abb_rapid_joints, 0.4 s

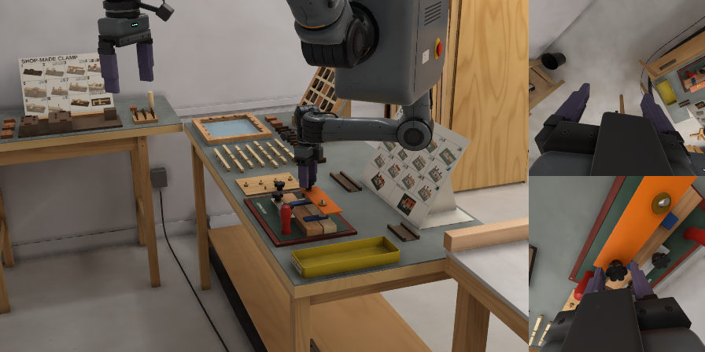R joints -10 9 -10 105 61 -98 133, 342 -300 109, -1 0 -100, 3 100 0, 47. L joints 0 135 4 111 -74 43 119, 371 466 593, 0 0 -100, 0 -100 0, 94. Torso joints 742. Base. Camera -459 1457 883, 45 -82 -36, -88 -47 -2
T_ROB_R: MoveAbsJ [-9.8,9.4,-10.0,105.2,60.5,-98.4,133.1], vmax, fine, tool0;
T_ROB_R: g_MoveTo 46.8;
T_ROB_L: MoveAbsJ [0.2,134.9,4.1,111.0,-73.9,42.7,118.9], vmax, fine, tool0;
T_ROB_L: g_MoveTo 94.0;
Set_torso [741.9];
Set_base [0.0,0.0,0.0];

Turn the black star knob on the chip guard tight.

T_ROB_R: MoveAbsJ [-12.7,5.2,-3.6,107.7,41.4,-96.2,96.2], vmax, fine, tool0;
Set_base [0.1,0.0,0.0];
